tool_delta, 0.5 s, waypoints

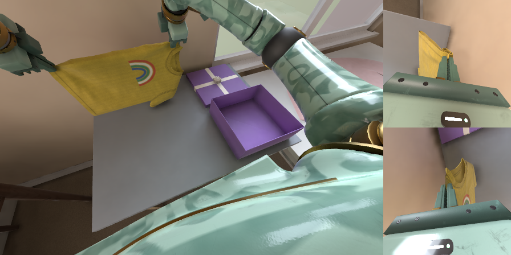R -69 230 508, -20 84 51, 30 55 -78, 4. L -434 231 364, -20 83 51, -31 -55 78, 3. Base. Head -25 58. Camera 533, 0 85 53, 100 0 0

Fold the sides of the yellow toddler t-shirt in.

R500561506498500500498 L500438506502500500498 B500500500
